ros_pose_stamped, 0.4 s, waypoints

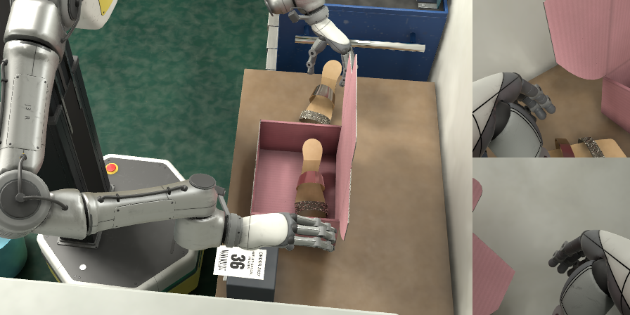R 599 -465 1072, 69 17 -70, 72 -11 68, 91, tips 10 -2 134, 25 105 135, 6 104 135, -11 105 131. L 617 123 917, -10 -36 -93, -97 26 0, 74, tips 11 -6 134, 25 -96 136, 6 -96 135, -11 -97 131. Base. Camera 554 -1181 2315, -8 58 -81, 99 13 0
right_pose: {position: {x: 0.5989, y: -0.4651, z: 1.0719}, orientation: {x: 0.666, y: 0.640, z: 0.333, w: 0.192}}
right_gripper: {position: 0.0906}
right_thumb: {thumb_x: 0.0099, thumb_y: -0.0024, thumb_z: 0.1337}
right_index: {index_x: 0.0249, index_y: 0.1045, index_z: 0.1354}
right_middle: {middle_x: 0.0064, middle_y: 0.1043, middle_z: 0.1353}
right_ring: {ring_x: -0.0113, ring_y: 0.1054, ring_z: 0.1313}
left_pose: {position: {x: 0.6167, y: 0.1227, z: 0.9171}, orientation: {x: 0.597, y: -0.780, z: 0.114, w: 0.149}}
left_gripper: {position: 0.0741}
left_thumb: {thumb_x: 0.0112, thumb_y: -0.0058, thumb_z: 0.1340}
left_index: {index_x: 0.0249, index_y: -0.0960, index_z: 0.1355}
left_middle: {middle_x: 0.0064, middle_y: -0.0963, middle_z: 0.1352}
left_ring: {ring_x: -0.0113, ring_y: -0.0966, ring_z: 0.1315}
base: {forward: 0.0000, left: 0.0000, turn_left: 0.000}

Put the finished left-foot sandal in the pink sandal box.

right_pose: {position: {x: 0.5987, y: -0.4653, z: 1.0719}, orientation: {x: 0.666, y: 0.640, z: 0.333, w: 0.192}}
right_gripper: {position: 0.0909}
right_thumb: {thumb_x: 0.0099, thumb_y: -0.0028, thumb_z: 0.1333}
right_index: {index_x: 0.0249, index_y: 0.1047, index_z: 0.1354}
right_middle: {middle_x: 0.0064, middle_y: 0.1045, middle_z: 0.1353}
right_ring: {ring_x: -0.0113, ring_y: 0.1052, ring_z: 0.1313}
left_pose: {position: {x: 0.6164, y: 0.1200, z: 0.8741}, orientation: {x: 0.601, y: -0.776, z: 0.116, w: 0.149}}
left_gripper: {position: 0.0702}
left_thumb: {thumb_x: 0.0113, thumb_y: -0.0098, thumb_z: 0.1340}
left_index: {index_x: 0.0249, index_y: -0.0940, index_z: 0.1355}
left_middle: {middle_x: 0.0064, middle_y: -0.0955, middle_z: 0.1353}
left_ring: {ring_x: -0.0113, ring_y: -0.0956, ring_z: 0.1315}
